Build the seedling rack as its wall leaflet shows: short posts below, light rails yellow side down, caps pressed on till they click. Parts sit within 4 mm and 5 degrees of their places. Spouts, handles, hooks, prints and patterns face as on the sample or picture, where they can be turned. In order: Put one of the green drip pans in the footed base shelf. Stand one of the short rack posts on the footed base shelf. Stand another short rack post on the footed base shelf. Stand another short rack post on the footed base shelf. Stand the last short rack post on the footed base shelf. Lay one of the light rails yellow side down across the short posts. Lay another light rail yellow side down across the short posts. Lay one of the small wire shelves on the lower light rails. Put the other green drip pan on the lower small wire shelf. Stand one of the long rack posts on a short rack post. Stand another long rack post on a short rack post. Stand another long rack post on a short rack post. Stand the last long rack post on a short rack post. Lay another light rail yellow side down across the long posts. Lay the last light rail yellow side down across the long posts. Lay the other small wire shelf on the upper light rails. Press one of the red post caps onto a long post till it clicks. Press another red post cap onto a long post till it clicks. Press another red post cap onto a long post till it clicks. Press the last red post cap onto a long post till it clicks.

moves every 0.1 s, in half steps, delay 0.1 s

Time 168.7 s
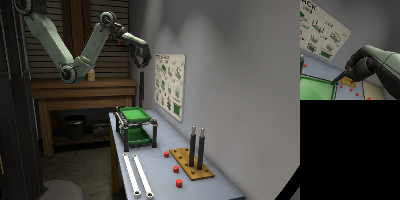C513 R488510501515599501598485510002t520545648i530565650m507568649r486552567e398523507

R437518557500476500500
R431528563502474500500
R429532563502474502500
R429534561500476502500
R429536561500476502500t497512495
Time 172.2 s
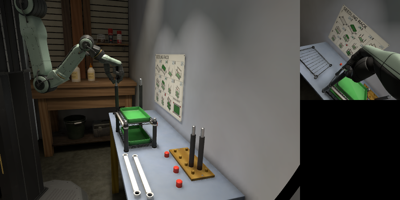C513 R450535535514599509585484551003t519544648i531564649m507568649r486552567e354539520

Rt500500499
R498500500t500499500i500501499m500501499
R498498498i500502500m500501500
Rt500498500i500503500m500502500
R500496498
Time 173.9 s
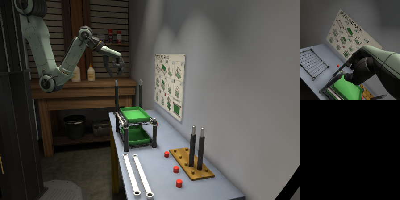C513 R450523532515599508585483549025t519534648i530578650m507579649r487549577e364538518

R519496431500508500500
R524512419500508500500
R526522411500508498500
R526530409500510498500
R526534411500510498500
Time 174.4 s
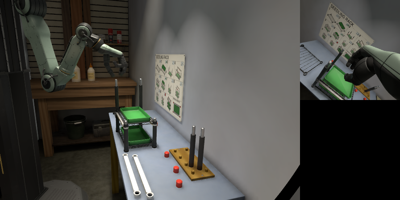C513 R455522515515598508588483544025t519534648i530578650m508579649r486549579e369536512

R524534421498508500500
R521532431498506500500
R516524449498506498500
R509516468
R503506486
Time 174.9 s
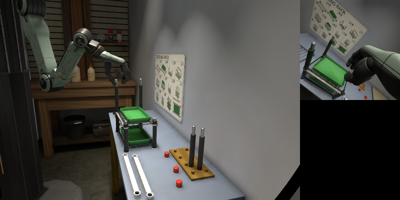C513 R462532493517598507591482537025t519534648i530578650m508579649r486549579e370535507

hold
R500500500
hold
B501500500
B508500500
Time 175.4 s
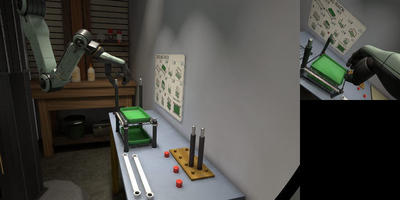C513 R462533491517598506591482537025t519534648i530578650m508579649r486549579e370535506

B520500500
B534500499
B543500499
B548500499
B548500499
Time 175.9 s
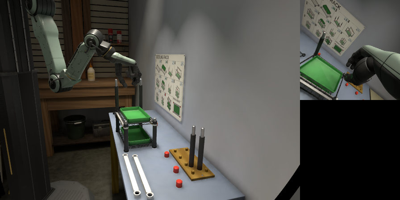C513 R479533489517598506591481537025t519534648i530578650m508579649r486549579e383535505

B545500499
B536500499
B524500500
B511500500
hold
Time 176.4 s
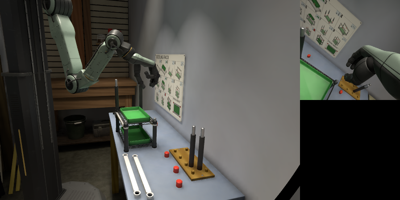C513 R499533487517598506591482537025t519534648i530578650m508579649r486549579e404535503

hold
hold
hold
hold
R514504489
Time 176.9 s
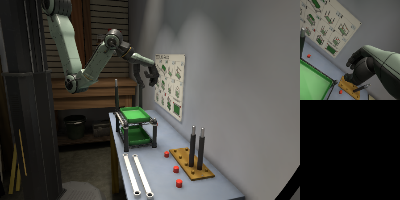C513 R498533487517598506591482537025t519534648i530578650m508579649r486549579e405535503

R523508475500502500500
R538514458500504500500
R556520445500506498500
R567524435500506498500
R571526431500506500500
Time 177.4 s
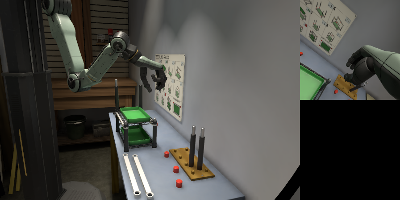C513 R508536477518598506592481534025t519534648i530578650m508579649r486549579e410533499

R571524429500508498500
R571524429500508498500
R571526429500508498500
R573526427498508498500
R573526427498508496500
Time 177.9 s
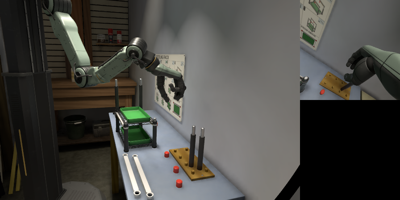C513 R527544457518598506594481528025t519534648i530578650m508579649r486549579e423525488

R571524429498508496500
R565524435498508498500
R559524441500506498500
R554528447500506496500
R546532456498506496500
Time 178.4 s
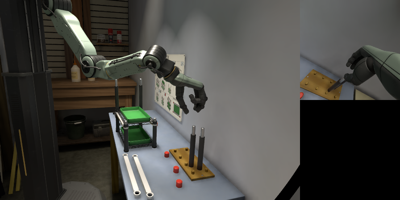C513 R545551439519598506596480522025t519534648i530578650m508579649r486549579e437511476

R538534464498506498500
R525532475498506498500
R513528487
R504516496
R502502500
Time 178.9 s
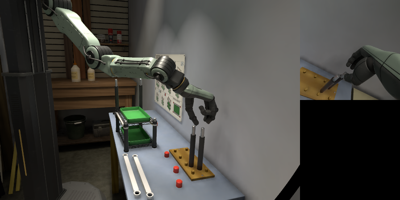C513 R553559432520598504596480518025t519534648i530578650m508579649r486549579e444501470

hold
hold
hold
hold
R500502500i500499499
R504510498m500501500
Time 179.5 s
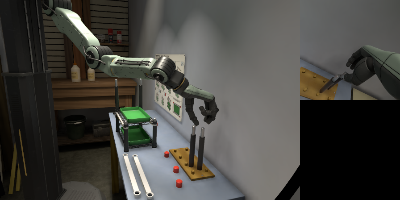C513 R553559432520598504596479518025t519534648i530578650m508579649r486549579e444501470

R508520496t501504500i500497500m500499500
R506530498t500501500i500500501
R504536500t500501500i500501500m500499500
R502530500t500506499i500497499m500496499r500500498
R500522500t500499500i500499499m500501500r500500501
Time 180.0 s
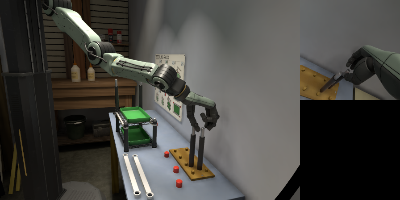C513 R554567432520598504596479518023t519536648i530577650m508578649r486549579e447497469

Rt500503500i500497500m500499500r500499500
Rt501506498i500496499m500497499r500500497
Rt501509498i500495499
Rt500497501i500502501m500500501r500500501
hold
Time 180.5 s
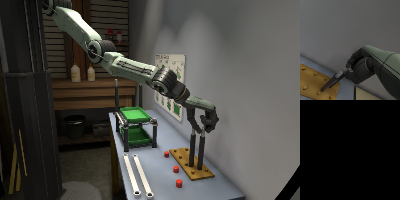C513 R554568431520598504596479518010t520544647i530571649m508574648r486549576e448495468

Ri500504501
hold
hold
Rt500504500i500496500m500496500
Rt500506500i500495500m500495500
Ri500495500m500495500
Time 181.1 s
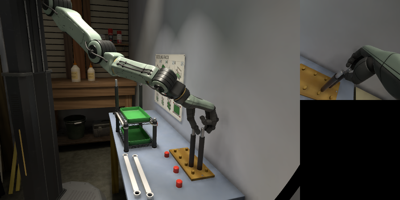C513 R554568431520598504596479518019t520537649i530575650m508575650r487548579e448495468

Rt500505500i500495500m500495500
Rt500505500i500495500m500495500
Rt500505500i500494500m500494500
Rt500503499i500498499m500498499
R500502500t501509497i499497498m499497498r500500498
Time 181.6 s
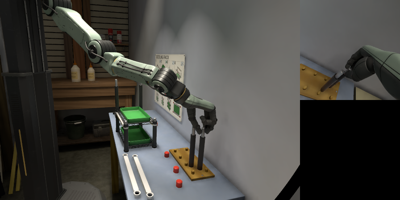C513 R554568431520598504596479518006t520543649i531569650m509569650r487548579e448495468

Rt501515494i498495497m499495496r500500496
Rt501516494i498493497m499493496
Ri498491497r500500496
Rr500500497
Rt501513496m500494498r500500497
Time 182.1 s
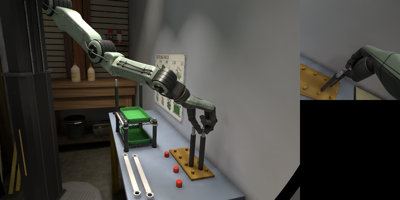C513 R554569431520598504596479518003t520546648i530569650m508567649r487548575e448495468

Rr500501497
hold
R500494500m500495498r500501497
R500482500
R498468500r500501497
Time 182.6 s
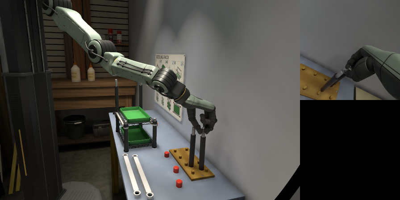C513 R554568431520598504596479518003t519545648i530568650m508566649r487549571e448495468

R498456500
R494446496
R486436491r500501499
R471432485498498502500
R455432484496498502500
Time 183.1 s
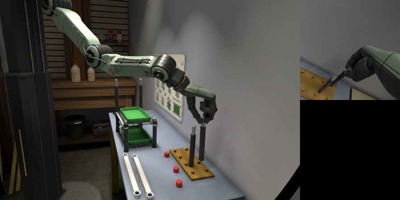C513 R553556430520598504596479518003t519545648i530568650m508566649r486551568e444501470

R447436488494498502500
R444446501496498504500
R445454517498496504500
R448460534
R450464554502496502500
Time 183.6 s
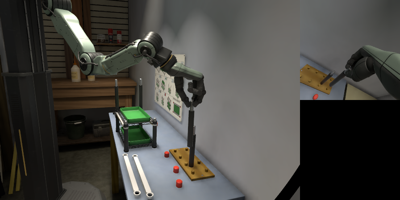C513 R539539429519598500596482521003t519545648i530568650m508566649r486551567e436509472

R453468572
R456472584502496500500
R460476590504496500500
R464480594504496500500
R466482596504496500500
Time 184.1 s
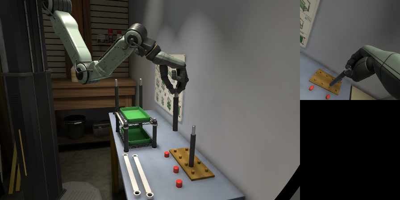C513 R526531449519598501595481523003t519545648i530568650m508566649r486551567e427521482

R468484596504496500500
R470486595504496500500
R472488593504496500500
R476490585504496500500
R481492569504496500500
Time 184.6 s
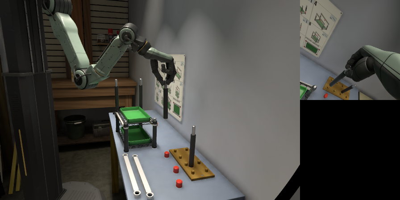C513 R517526474520598504595480525003t519545648i530568650m508566649r486551567e420529495

R488494547
R493496526
R498498510
hold
hold
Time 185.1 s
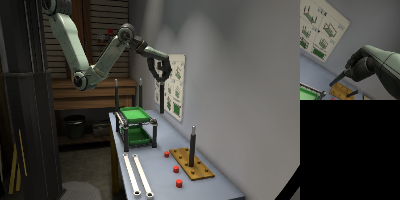C513 R514525486520598505594479526003t519545648i530568650m508566649r486551567e417531499

hold
hold
hold
hold
R488506499
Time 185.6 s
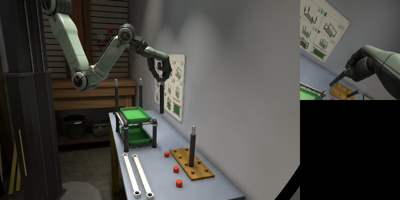C513 R514525486520598506594479526003t519545648i530568650m508566649r486551567e417531499

R474512497500500502500
R464516496
R464516496500500502500
R476518497
R490518498
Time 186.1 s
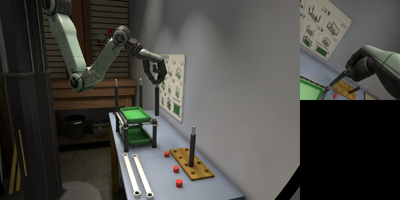C513 R508528485519598506594480526003t519545648i530568650m508566649r486551567e412533501

R498520500
R500518500498500502500
R500516500
R500518498
R502520498
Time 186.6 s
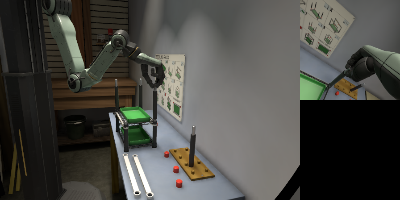C513 R506533485518598505595481526003t519545648i530568650m508566649r486551567e409534502

R504522498
hold
hold
hold
hold
hold
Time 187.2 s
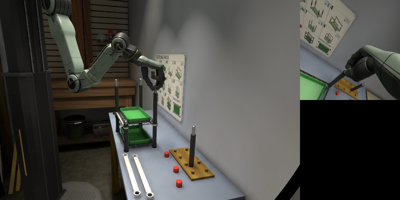C513 R507535484518598505595481526002t519546648i530568650m508566649r486551567e408535503

R500504500t500507498i499495499m500498499
R500502500t500501500i500499500m500499500
R500500500t500499500i500501500m500501500
hold
Rt500499500i500501500m500501500
R500500500t500499500i500501500m500502500
R500498500t500496500i499503500m500504500
Ri499503499m500504500
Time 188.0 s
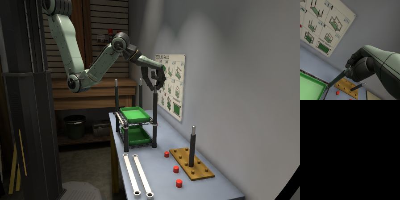C513 R507535484518598505595481526008t519543649i531571651m508569650r486551567e408535503

R500498500t500498500i499503499m500503500
Ri500501500r500499501
Ri501499500r500498506
Rt500499500r500498509
R500498500t500498500i500501500m500502500r500498509
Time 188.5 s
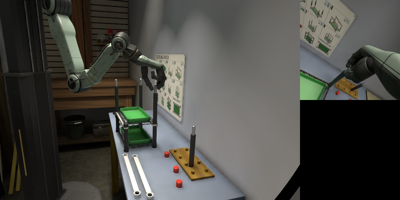C513 R507535484518598505595481526013t519541649i530574650m508572650r487550569e408534502

R500484500t500494500i500505500m500506500r500499506
R500468500t500494500i500506500m500506500r500500504
R500462500i500504500r500500502
R500466500
R500480500
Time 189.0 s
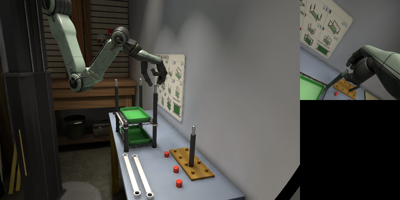C513 R507528484518598505595481526025t519534649i531579650m508578650r487548579e411533501

hold
hold
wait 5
R500496500
R500482500e498482500
R500466500e496464502
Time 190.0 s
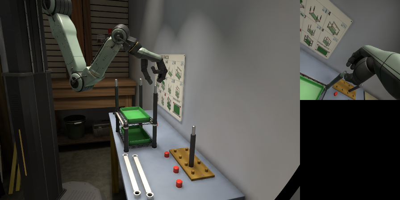C513 R507527484518598505595481526025t519534649i531579650m508579650r487548579e413533500

R500458500e496456502
R498462502e498460500
R500474502e498474500
R500490500
hold
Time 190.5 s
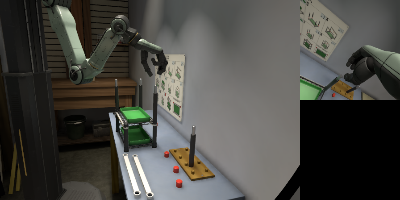C513 R507517484518598505595481526025t519534649i531579650m508579650r487548579e412523500

hold
hold
hold
R510508490500502500500
R521520477500504500500
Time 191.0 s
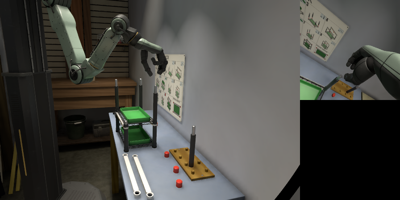C513 R507517484518598505595481526025t519534649i531579650m508579650r487548579e413523500

R534534460500506500500
R544546446500508502500
R551552438500510502500
R555556433500510500500
R557558433498510500500
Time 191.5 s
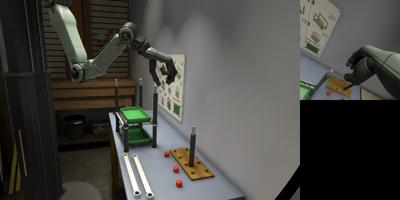C513 R518529471516599504597483520025t519534649i531579650m508579650r487548579e416521497

R557558431498512500500
R557560431498512500500
R557560433498512500500
R555558435498512500500
R553556435498512500500
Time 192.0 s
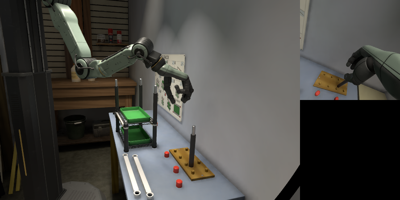C513 R534545452515599503598485510026t519534649i531579650m508579650r487548579e425515489

R551552440498510500500
R548548446498510500500
R536536458498508498500
R525524471498506498500
R513510485
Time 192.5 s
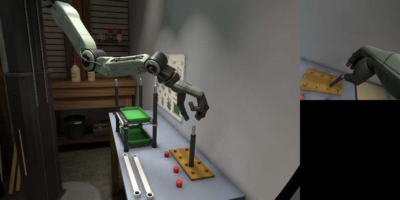C513 R545558438514599502599486502026t519534649i531579650m508579650r487548579e436505481

hold
hold
hold
R500500500
hold
hold
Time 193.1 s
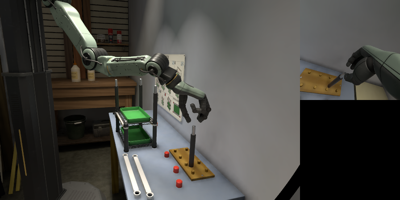C513 R546559437514599501599486501026t519534649i531579650m508579650r487548579e437503480

hold
R500512500t500502500i500498500m500498500
R500524500t501504500i500499500m500499500
R500532500t500502500
R500534500t500502500i500499500m500499500
R500530500t500506498i500496499m500497499r500500498
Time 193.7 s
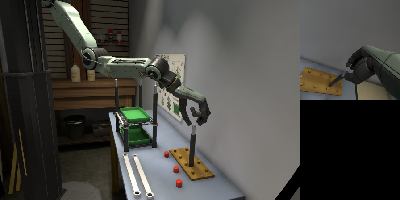C513 R546563437514599501599486501022t520537649i531577650m508577650r487548579e438503479

R500522500t500499500i500499500m500499500r500500501
R498512500r500500501
hold
hold
hold
